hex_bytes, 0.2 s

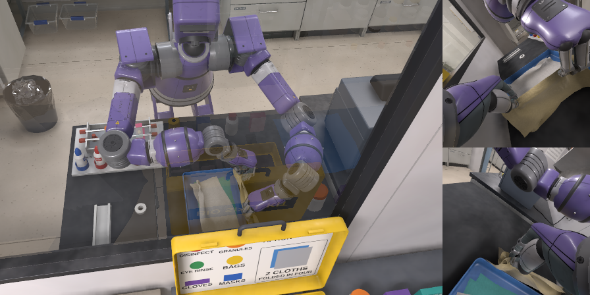R 122 1070 795, 0 100 0, 99 0 15, 0, tips 16 41 122, 24 51 126, 4 50 125, -12 47 122. L 165 1073 642, 0 100 0, 99 0 16, 0, tips 17 -64 118, 21 -75 125, 4 -68 124, -13 -69 122. Base. Camera 1169, 4 76 64, 100 -5 0

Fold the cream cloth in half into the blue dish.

803756848800800800FFF8008008008008008008008008008008008007F875584B800800800FFF800800800800800800800800800800800800800800800
